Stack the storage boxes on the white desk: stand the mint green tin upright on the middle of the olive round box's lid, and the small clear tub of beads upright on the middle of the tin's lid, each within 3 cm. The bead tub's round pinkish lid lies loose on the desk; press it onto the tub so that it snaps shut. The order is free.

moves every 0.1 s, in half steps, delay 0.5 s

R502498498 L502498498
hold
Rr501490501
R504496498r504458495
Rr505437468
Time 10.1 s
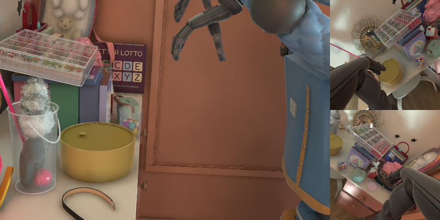C519 R530539622500600500400500496096t517487622i529606624m506607625r482607621e618520658 L527550515500600500600500504096t517513622i529394623m506393625r482393621e553510437

Rr504448448
Rr501476454
Rr500496476
Rr500500492
hold
R502498498
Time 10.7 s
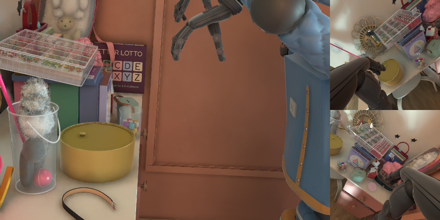C519 R530539622500600500400500496096t517487622i529606624m506607625r487552604e618520658 L527550515500600500600500504096t517513622i529394623m506393625r482393621e553510437

R502502502
R499512510502500500500
R496522518
R494532522504498498500e485536513
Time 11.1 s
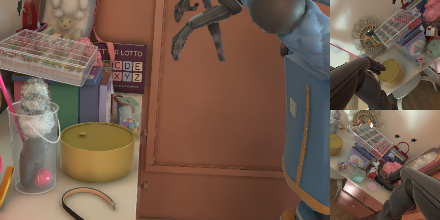C519 R530539622500600500400500496096t517487622i529606624m506607625r487540568e618520658 L527550515500600500600500504096t517513622i529394623m506393625r482393621e553510437

R492542523e479548514
R486552523506496499500e476558516
R482560518508494499500e469564513
R479566510510492497500e461570510
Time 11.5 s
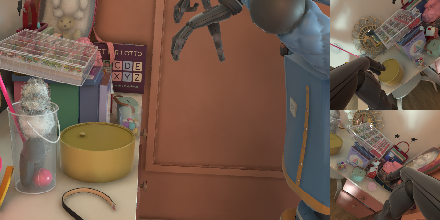C519 R529541623500600501400500496096t517487622i529606624m506607625r487540567e617523660 L527550515500600500600500504096t517513622i529394623m506393625r482393621e553510437

R474570500510490497500e453574508
R469572489512486497500e444578501
R464570475516482499500e434582492
R460564458518480502500e425580483
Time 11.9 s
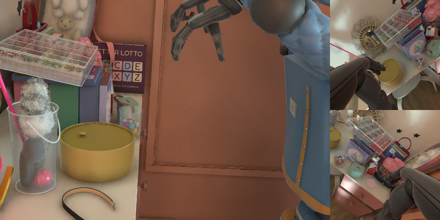C519 R526552629501600504400501493096t517487622i529606624m506607625r487540567e612536663 L527549515500600500600500504096t517513622i529394623m506393625r482393621e553510437

R455558444520478502500e418574474
R454544431522476504500e411566464
R455532420521474508500e414556458
R458522412523474510500e416544452
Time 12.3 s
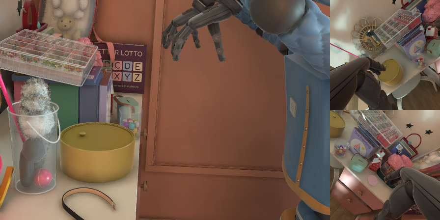C519 R519568629503599512401505485096t517487622i529606624m506607625r487540567e601552663 L527550515500600500600500504096t517513622i529394623m506393625r482393621e553510437

R462512410523476512500e420536448
R466502408523476512500e423524445
R472494411523476514500
R480486416521478516500
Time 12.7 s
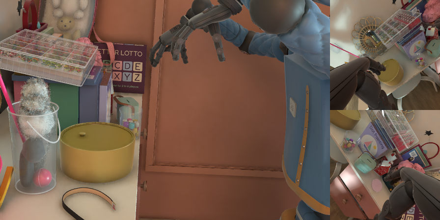C519 R509580616497596527405506469096t517487622i529606623m506607625r487540567e583566656 L527550515500600500600500504096t517513622i529394623m506393625r482393621e553510437

R485484424519482514500
R490482435515486513500
R493484447513488511500
R498486460509490509500
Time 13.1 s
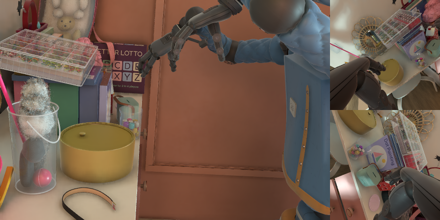C519 R499582597483589542412506452096t517487622i529606623m506607625r487540567e566571644 L527550515500600500600500504096t517513622i529394623m506393625r482393621e553510437

R500490474506494505500
R501494488
R500496496
R502498498500500502500
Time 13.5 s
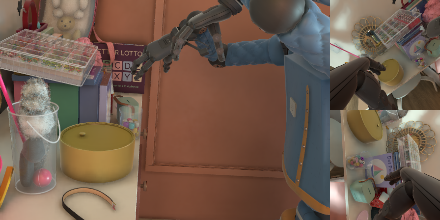C519 R495579582468580550418504442096t517487622i529606623m506607625r487540567e557572635 L527550515500600500600500504096t517513622i529394623m506393625r482393621e553510437

hold
hold
R492514501t500503501i500499500m500499500 L504494476
R480532502t500511503i500495502m500495501r500500498 L504490452
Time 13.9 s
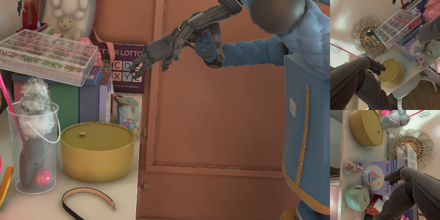C519 R495577578464577552421504439096t517487622i529606623m506607625r487540567e554572632 L527550515500600500600500504096t517513622i529394623m506393625r482393621e553510437

R472546499t500503501i500499500m500498500r500500499 L505486428
R468552501t500515503i499492502m500491500r500500498 L506484412
R466556501t500499499i500498500m500499499r500500501 L507482404
R468554501502498500500t500502501i500497501 L507482404
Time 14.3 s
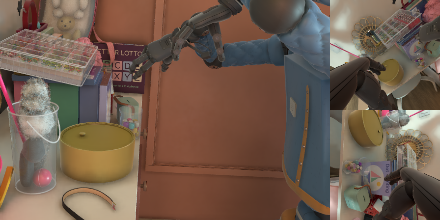C519 R494578577463577552421503439096t517487622i529606624m506607625r487540567e555572632 L527550514500600500600500504096t517513622i529394623m506393625r482393621e554510435

R476542502t500495499i500500499m500500499 L507482404e550520420
R484528501m500498500e500506498 L507482404
R492514499 L507482404
Ri500501500 L507482404
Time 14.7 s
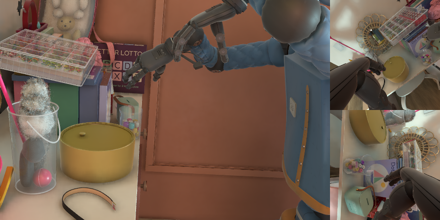C519 R488589578463577552421503439086t517498625i528600625m506601625r487540565e557578632 L528547498500600500600500504096t517513622i529394623m506393625r482393621e560514419

L507482404
L505482406
L504482410
L506484416
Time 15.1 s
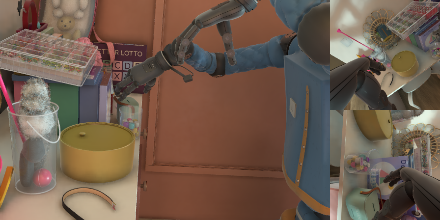C519 R482598578463577553421504439089t517494624i528599625m506600624r487540567e557580632 L529543477500600500600500504096t517513622i529394623m506393625r482393621e571519402

L506488436e543516474
L504490458
L502492480
hold
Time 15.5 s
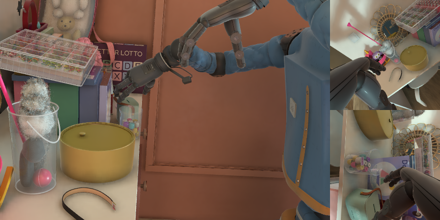C519 R482598578463577552421504439089t517494624i528600625m506600624r487540567e557580632 L530540456500600500600500504096t517513622i529394623m506393625r482393621e584526390

hold
hold
hold
hold
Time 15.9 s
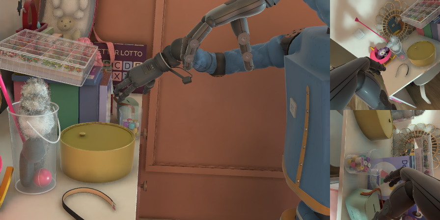C519 R482598578463577553421504439089t517494624i528600625m506600624r487540567e557580632 L530538443500600500600500504096t517513622i529394623m506393625r482393621e591529386

R504494500 L504494502
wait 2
L504498500
hold
R502500502
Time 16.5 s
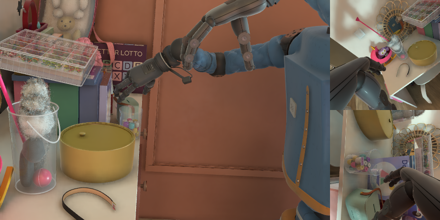C519 R482598578463577553421504439089t517494624i528600625m506600624r487540567e557580632 L530538443500600500600500504096t517513622i529394623m506393625r482393621e591529386

R497514508498500500500
R495530516
R494538520
R494538518
R494536518
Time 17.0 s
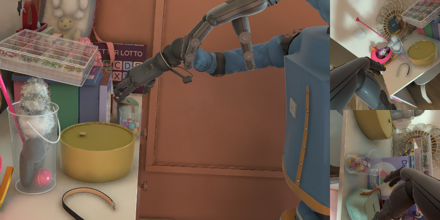C519 R482598578463577552421504439089t517494624i528600625m506600624r487540567e557580632 L531538443500600500600500504096t517513622i529394623m506393625r482393621e591529386

R496534518
R497530516
R497526514
R499520510
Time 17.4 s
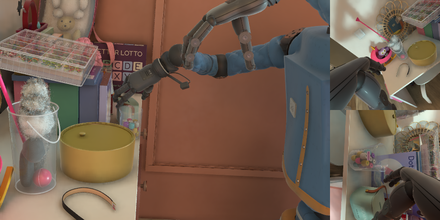C519 R481606582463577552421504439089t517494624i528600625m506600624r487540567e561582634 L531538443500600500600500504096t517513622i529394623m506393625r482393621e591529386

R499514508
R500508504
hold
hold
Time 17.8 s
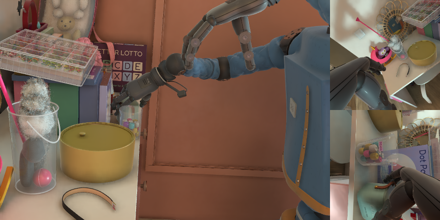C519 R479613585463577552421503439089t517494624i528600625m506600624r487540567e563584635 L531538443500600500600500504096t517513622i529394623m506393625r482393621e591529386

Rt500502500i500497500m500497500
Rt500504500i500495500m500494500
Ri500495500
Rt500503499i500495500m500495500
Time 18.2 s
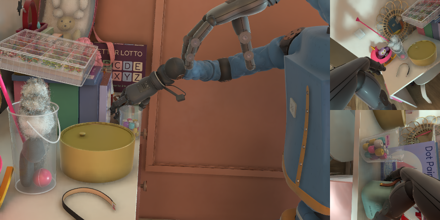C519 R479615586463577552421503439089t517494624i528599625m506600624r487540567e564585636 L531538443500600500600500504096t517513622i529394623m506393625r482393621e591529386

Rt500503499i500495500m500495500
Rt500504500i500495500m500495500
Rt500506500i500495500m500495500
Rt500506500i500495500m500495500
Rt500505500i500495500m500495500
Rt500505500i500495500m500495500
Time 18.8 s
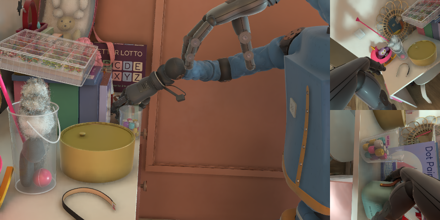C519 R479615586463577552421503439078t517499624i528593625m506593624r487540567e564585636 L531538443500600500600500504096t517513622i529394623m506393625r482393621e591529386

Rt500505500i500495500m500495500
Rt500501500i500501500m500495500
Rt500504500i500498500m500499500
Rt500512500i500494500m500497500r500500498
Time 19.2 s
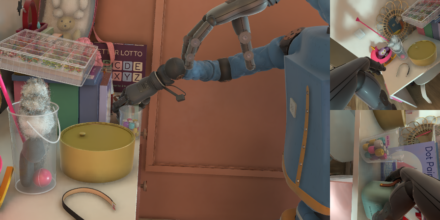C519 R479615586463577552421503439065t517505623i527587625m506587624r487540567e564585636 L531538443500600500600500504096t517513622i529394623m506393625r482393621e591529386

Rt501521499i499490500m500494499r500500497
Rt501523498i499489499m500492498
Rt502523497i499487499m500490498r500500497
Rr500500497
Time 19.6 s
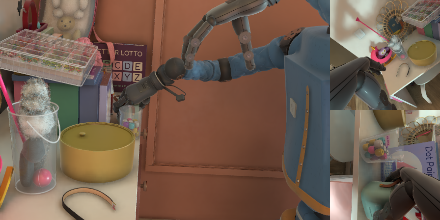C519 R479615586463577552421503439061t517506623i527585625m506581624r487540567e564585636 L531538443500600500600500504096t517513622i529394623m506393625r482393621e591529386

R502494500r500500497
R502484500r500500497
R502472500
R506460501r500501497
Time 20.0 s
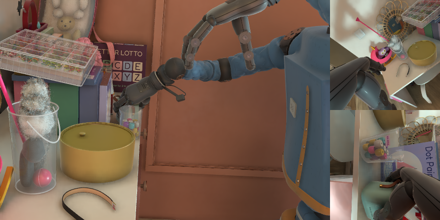C519 R479615586463577552421503439057t516509624i527584625m506581624r487540564e564585636 L531538443500600500600500504096t517513622i529394623m506393625r482393621e591529386

R508454501
R508458501
R508468503500502500500r500501499
R506482503
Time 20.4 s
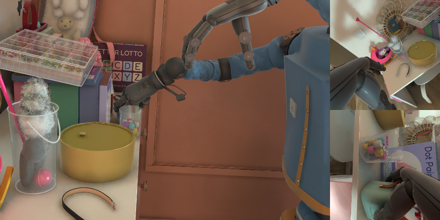C519 R479614586463577552421503439057t516509623i527584625m506581624r487540560e564584636 L531538443500600500600500504096t517513622i529394623m506393625r482393621e591529386

R504492500
hold
hold
R509478493500498500500
